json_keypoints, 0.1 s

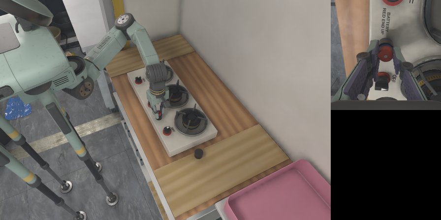R 485 -254 913, 0 0 -100, 100 -6 0, 22. Base. Camera 145 -810 1763, 34 51 -79, 82 -57 -1
{"arm": {"points": [485.1, -253.9, 1033.0, 464.2, -252.6, 913.0, 506.0, -255.2, 913.0]}, "base": [0.0, 0.0, 0.000]}

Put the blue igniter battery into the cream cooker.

{"arm": {"points": [485.0, -253.7, 1033.2, 457.0, -252.0, 913.2, 513.0, -255.6, 913.2]}}
